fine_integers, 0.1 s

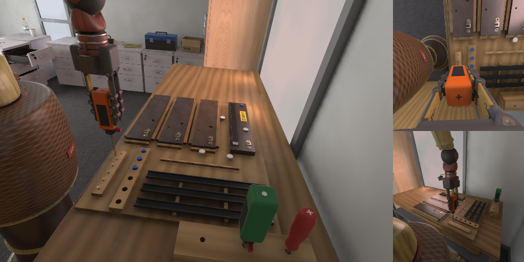R 359 -83 193, 0 -1 -100, 96 -27 0, 41. Base. Camera 494 -615 487, 18 81 -55, 98 -17 6
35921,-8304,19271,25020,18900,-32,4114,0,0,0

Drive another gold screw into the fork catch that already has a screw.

36114,-8066,18988,25024,18902,-34,2040,1,2,0
